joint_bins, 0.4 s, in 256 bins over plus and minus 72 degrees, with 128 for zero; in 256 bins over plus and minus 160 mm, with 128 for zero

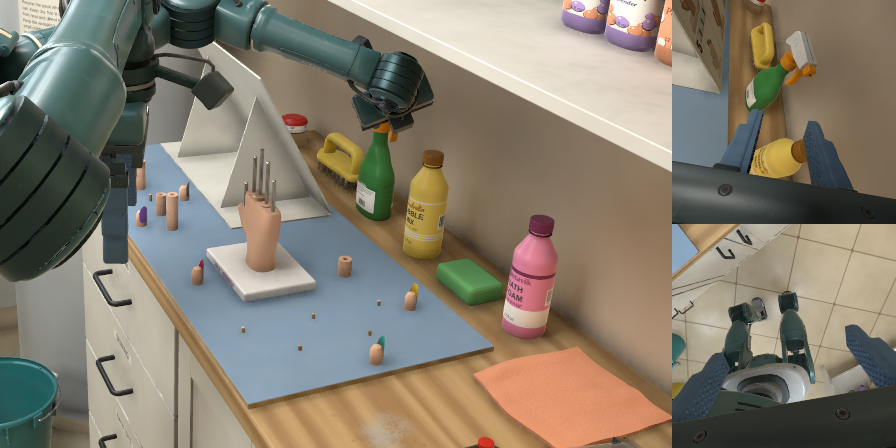R joints 134 45 -87 127 -45 97 -94, 252 -140 348, 0 0 -100, 0 -100 0, 110. L joints 109 33 -123 65 -122 94 -46, 617 454 255, 16 84 -52, 92 6 38, 40. Torso joints 449. Base. Camera 318 -960 735, 14 89 -42, 99 -12 7

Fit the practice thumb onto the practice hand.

128 128 128 128 128 128 128 255 118 150 146 142 157 116 133 92 128 128 128 128
